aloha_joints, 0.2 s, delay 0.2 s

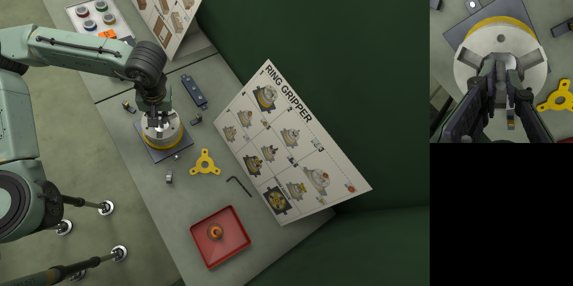R joints -85 106 69 120 -115 -99 -107, 582 135 120, 0 0 -100, 92 -39 0, 12. Torso joints 613. Base. Camera 537 -190 760, 24 27 -93, 90 -42 11
[-1.479, 1.858, 1.209, 2.087, -2.004, -1.725, -1.870, 0.10, 0.613, 0.000, 0.000, 0.000]

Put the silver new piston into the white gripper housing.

[-1.479, 1.857, 1.209, 2.088, -2.003, -1.724, -1.870, 0.37, 0.613, 0.000, 0.000, 0.000]
